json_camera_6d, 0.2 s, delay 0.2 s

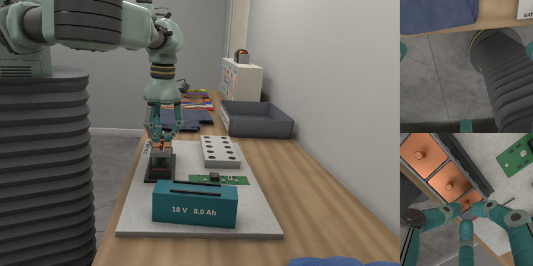R -99 7 787, -6 95 30, 42 30 -86, 15, tips 0 -16 146, 13 8 147, -14 8 147. L -214 -336 1172, -6 95 30, 47 30 -83, 142, tips 0 82 147, 71 -41 147, -71 -41 147. Base. Camera 379, 6 -95 -30
{"right": {"position": [-0.099, 0.007, 0.787], "rotation": [0.907, -0.072, 0.415, 0.416, 0.302, -0.858], "gripper": 0.015, "thumb": [0.000, -0.016, 0.146], "index": [0.013, 0.008, 0.147], "middle": [-0.014, 0.008, 0.147]}, "left": {"position": [-0.214, -0.336, 1.172], "rotation": [0.883, -0.089, 0.461, 0.466, 0.295, -0.834], "gripper": 0.142, "thumb": [0.000, 0.082, 0.147], "index": [0.071, -0.041, 0.147], "middle": [-0.071, -0.041, 0.147]}, "base": [0.000, 0.000, 0.000]}

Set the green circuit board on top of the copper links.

{"right": {"position": [-0.060, 0.012, 0.787], "rotation": [0.827, -0.119, 0.550, 0.559, 0.287, -0.778], "gripper": 0.037, "thumb": [0.000, -0.027, 0.146], "index": [0.023, 0.014, 0.147], "middle": [-0.023, 0.013, 0.147]}, "left": {"position": [-0.214, -0.336, 1.172], "rotation": [0.883, -0.089, 0.461, 0.466, 0.295, -0.834], "gripper": 0.142, "thumb": [0.000, 0.082, 0.147], "index": [0.071, -0.041, 0.147], "middle": [-0.071, -0.041, 0.147]}, "base": [0.000, 0.000, 0.000]}
